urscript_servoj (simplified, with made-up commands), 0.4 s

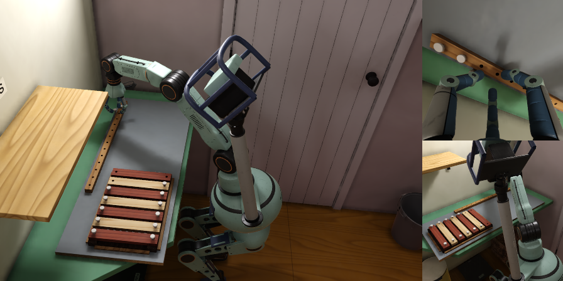R joints 35 28 61 8 80 -120, 501 -317 86, 0 0 -100, 11 99 0, 36, tips 0 -26 146, 23 13 146, -23 13 146. Torso joints 56. Base. Camera 182 1256 1262, -7 -76 -65, -100 3 6
servoj([0.6130, 0.4822, 1.0701, 0.1373, 1.4000, -2.0876])
rq_move(190)
set_thumb([0.000, -0.026, 0.146])
set_index([0.023, 0.013, 0.146])
set_middle([-0.023, 0.013, 0.146])
set_torso([0.056])
set_base([0.000, 0.000, 0.0000])

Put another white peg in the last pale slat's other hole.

servoj([0.6463, 0.6461, 0.8043, 0.1429, 1.5057, -2.1164])
rq_move(189)
